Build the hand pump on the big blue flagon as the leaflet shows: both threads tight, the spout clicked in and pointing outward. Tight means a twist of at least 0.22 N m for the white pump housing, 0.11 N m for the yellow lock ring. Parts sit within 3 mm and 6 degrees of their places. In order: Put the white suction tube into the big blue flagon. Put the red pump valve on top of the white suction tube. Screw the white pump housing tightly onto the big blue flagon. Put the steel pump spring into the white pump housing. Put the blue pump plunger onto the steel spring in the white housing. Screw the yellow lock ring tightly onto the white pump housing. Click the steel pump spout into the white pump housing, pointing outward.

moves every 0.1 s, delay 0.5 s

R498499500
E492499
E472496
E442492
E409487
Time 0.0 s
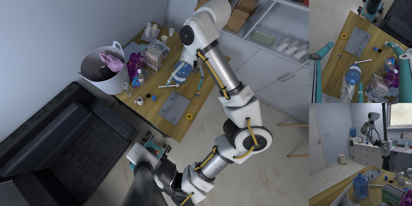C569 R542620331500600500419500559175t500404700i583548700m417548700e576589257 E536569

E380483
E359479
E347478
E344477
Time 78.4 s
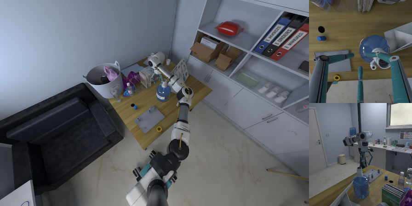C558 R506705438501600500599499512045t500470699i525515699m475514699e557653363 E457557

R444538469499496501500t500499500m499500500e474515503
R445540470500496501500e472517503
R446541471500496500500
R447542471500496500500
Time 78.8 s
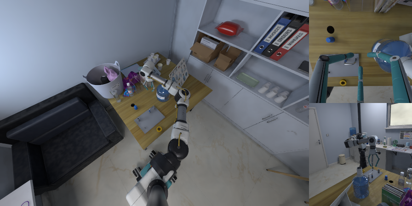C558 R485718427501600501598499518047t500470700i526515699m475515699e552660364 E457557

R448543472500496501500
R452546474
R458546477501497501500
R470541483
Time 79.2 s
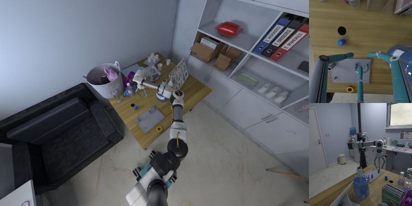C558 R468731418500600500597500523048t500470700i526515699m474515699e545664365 E457557

R483533489
R494519495
R499508497
hold
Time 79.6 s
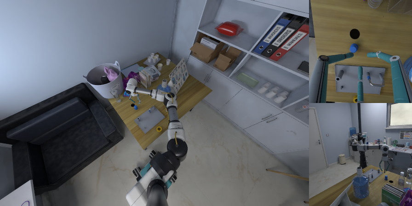C558 R448750408500600500596500527048t500469700i526515699m474515699e530673365 E457557

R501499499500500500500
hold
hold
hold
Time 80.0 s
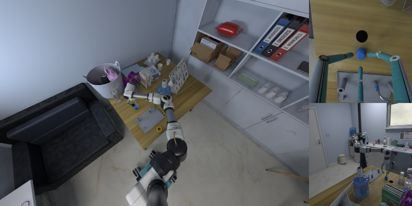C558 R444759406500600500596500528048t500469700i526515699m474515699e526678363 E457557

hold
R500498499
R500498500
hold
hold
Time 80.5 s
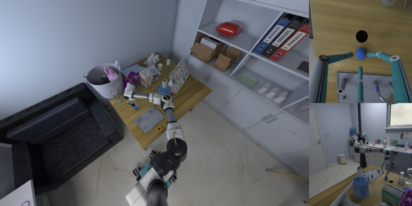C558 R444759406500600500596500528048t500469700i526515699m474515699e526678363 E457557

hold
R501508499e497501500
R501518499
R501525499
R500524499t500503500i498499500m502499500
R500515499t500509500i493496500m507496500
Rt500512500i490494500m510495500
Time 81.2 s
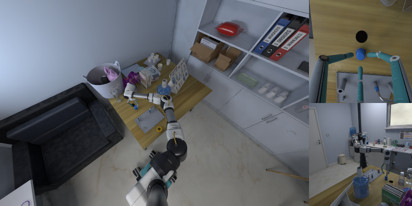C558 R444760406500600500596500528048t500469700i526515699m474515699e526678364 E457557

R500500498t500502500i498499500m502499500
R500499498t500507498i492495498m508495498
Rt500513496i484491495m516491495
Rt500517494i479488492m521488492
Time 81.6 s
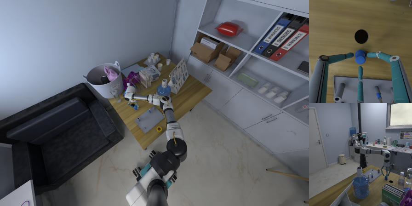C558 R445768406500600500596500528041t500474700i523513699m476513699e525681363 E457557

hold
R500497499
R502487500t500514496
R506475502
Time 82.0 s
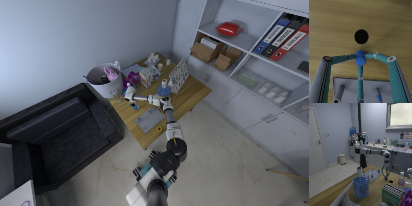C558 R444769406500600500596500528029t500480699i518510699m482510699e525681363 E457557

R517460507
R528450512
R537443518e529473506
R542442519
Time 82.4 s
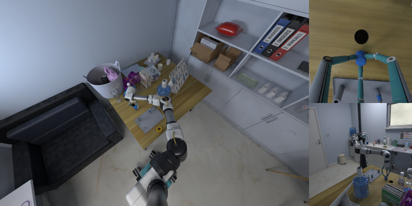C558 R445768407500600500596500528027t500482698i518510699m482511699e525681363 E457557

R544442521
R545444521
R545445522
R546446523
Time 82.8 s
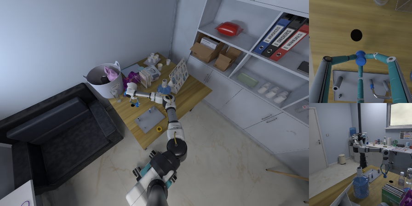C558 R453752411500600500596500528027t500481698i518510699m482510699e534674365 E457557

R547447523
R548447523e516478499
R549449523e513478499
R549449523e510478499
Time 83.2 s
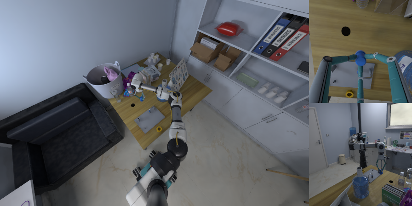C558 R469733419499600500596500528027t500482698i518510699m482510699e544666365 E457557

R550450524t500513496i479489492m521489492
R550451524500500499500
R551452525
R552454525
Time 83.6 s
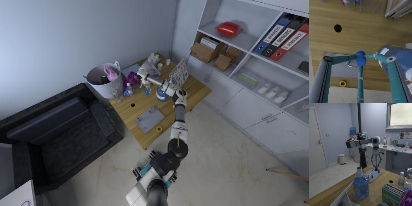C558 R485714428499600500596500528027t500482698i518510699m482510699e551658364 E457557

R554458526
R554464525
R549478522
R540493517
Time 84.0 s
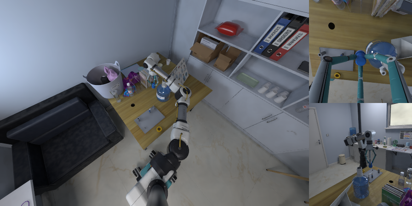C558 R503697437500600500596500528027t500481698i518510699m482510699e553651364 E457557

R526509510
R513517504m522490492
R504515500e502505500
hold
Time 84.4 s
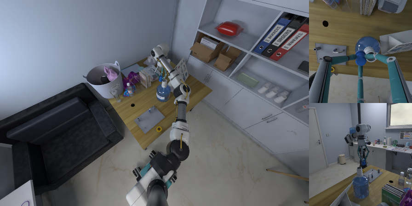C558 R522684447499600499596501528027t500481698i518511699m482510699e548643364 E457557

hold
hold
R500499496
hold
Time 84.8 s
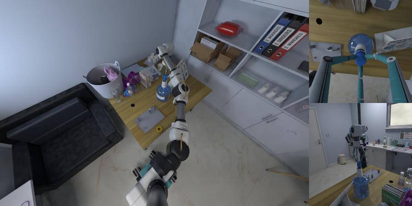C558 R529689451500600499596500528027t500482698i518511699m482511699e548644364 E457557

hold
hold
hold
R499499496
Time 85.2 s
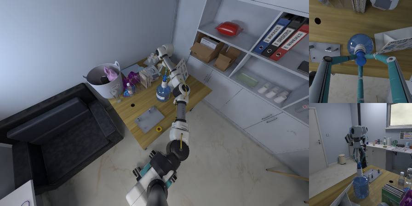C558 R529690451500600500596500528027t500482698i518511699m482511699e549644364 E457557

R499499495
hold
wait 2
R499499496
R499501496
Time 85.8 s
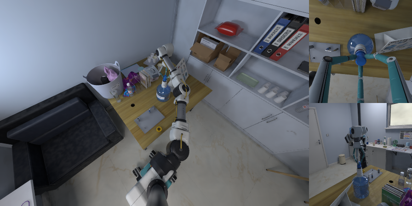C558 R529690451500600500596500528027t500482698i518511699m482511699e549644364 E457557

R500503496
R500505497
R500505497t500512497i478489492m522491492
R500505497
R500505496
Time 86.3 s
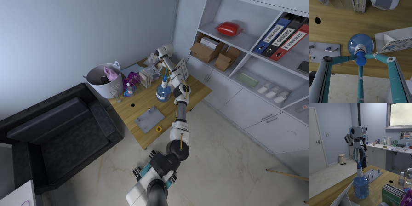C558 R528690450500600500596500528027t500482698i518511699m482511699e550644364 E457557

R500505496
R500506497
R500506497
R500506497
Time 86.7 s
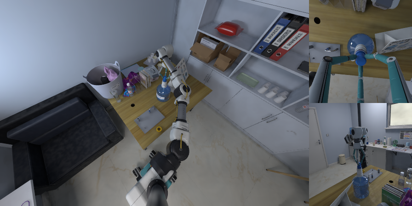C558 R528692450500600500596500528027t500482698i518511699m482511699e551646364 E457557

R500505497
R500505497
hold
hold
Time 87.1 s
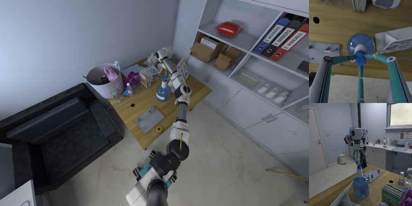C558 R528695450500600500596500528027t500482698i518511699m482511699e552647364 E457557

hold
R500500497
Rt500511497i480491493m520491493
Rt500505499i491496497m509496497
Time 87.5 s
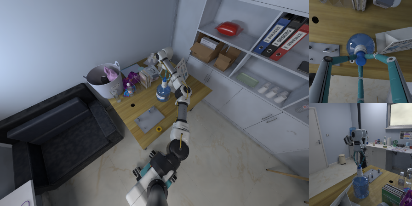C558 R529697450500600500596500528027t500482698i518511699m482511699e553648363 E457557

Rt500499500i500500501m499500500
Rt500499500i501500500m499501500
R500499497t500498500i501501500m499501500
R500490497t500498500i501501500m499501500
R500477497t500497500i503502500m497502500
R499467497t500494500i504502500m496502500
R499464496
R500473496m498501500
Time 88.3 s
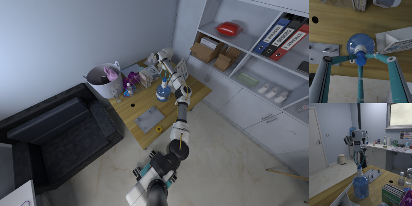C558 R529697451500600500596500528031t500480699i520511699m481512699e553649364 E457557

R500485496
hold
Rt500499500
Rt500499501
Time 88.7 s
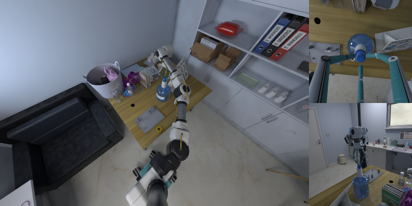C558 R529688451500600500596500528041t500473699i524514699m477514699e549644364 E457557

hold
B497498502
B491493507
B484486514
B476478520
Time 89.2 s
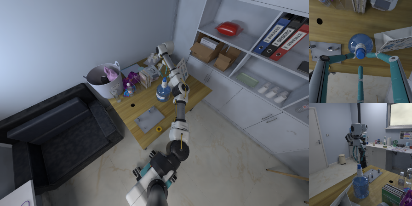C558 R529685450500600500596500528043t500472699i524514699m476514699e547642364 E457557

B469472526
B463467532
B458463536
B454459539
